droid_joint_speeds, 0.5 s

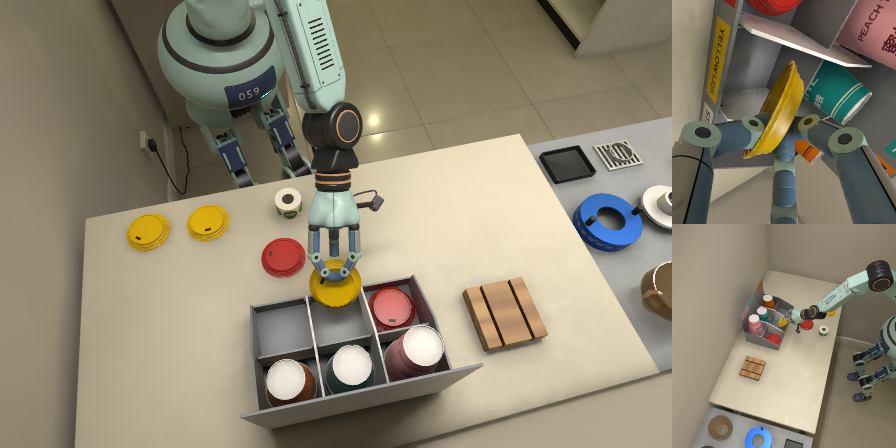R joints 5 37 100 71 -21 -49, 648 -151 136, 61 -41 -68, 57 -39 73, 3, tips 0 -15 145, 6 3 146, -6 4 146. Torso joints 280. Base. Camera 876 -314 823, -39 28 -88, 58 82 0

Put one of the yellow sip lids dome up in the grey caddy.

[0.03, 0.10, -0.18, 0.36, 0.07, -0.36, 1.00, 0.000, 0.000, 0.000, 0.000, 0.000, 0.000, 0.000, 0.000, 0.000, 0.000, 0.000, 0.000, 0.000]
